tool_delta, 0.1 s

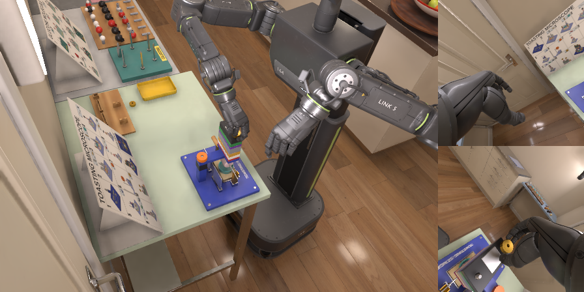R 102 795 729, -2 100 1, 65 2 -76, 30, tips 13 18 104, 20 61 106, 5 60 106, -8 34 54, -18 33 47. L 181 626 529, 0 100 0, 84 0 55, 33, tips 13 -8 105, 12 -70 105, 5 -37 62, -9 -34 56, -18 -33 50. Base. Camera 1046, 5 76 64, 100 -6 0

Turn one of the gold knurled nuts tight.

R501501500497500441500t500500500i500499500m500499500r500500501l500500501 L500500500500500500499t500500500i500500500m500500500r500500500l501500499 B500500500
